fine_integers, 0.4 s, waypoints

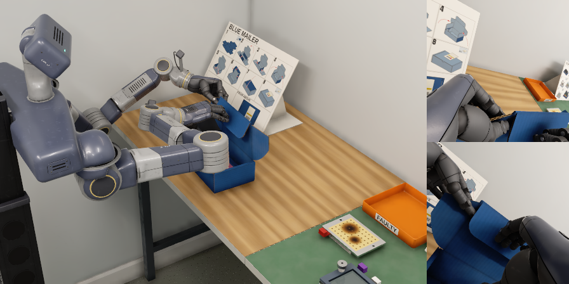R 566 25 157, 61 -4 -79, 79 -6 61, 66, tips 15 5 124, 21 86 125, 4 85 126, -13 89 122, -27 88 109. L 643 98 184, -7 -93 -37, -100 8 -1, 0, tips 15 -35 124, 18 -47 124, 4 -49 124, -12 -48 121, -28 -88 110. Base. Camera -376 -1495 1221, 45 72 -53, 85 -53 0
56564,2456,15700,19004,17640,6075,6564,1498,526,12414,2084,8648,12511,386,8532,12580,-1257,8874,12154,-2718,8828,10946,64345,9765,18365,14102,-15342,9685,0,1508,-3510,12443,1754,-4663,12400,360,-4856,12439,-1200,-4812,12148,-2767,-8799,10962,0,0,0

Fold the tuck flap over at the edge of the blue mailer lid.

56864,2485,15373,19073,17690,6008,6734,1506,503,12414,2121,8869,12532,390,8748,12485,-1255,8905,12153,-2763,9033,10869,64380,9869,17707,14185,-15329,9562,3,1683,-6463,11155,1968,-3466,11865,462,-4419,12159,-1176,-4365,11981,-2762,-8872,10969,-4,-8,5
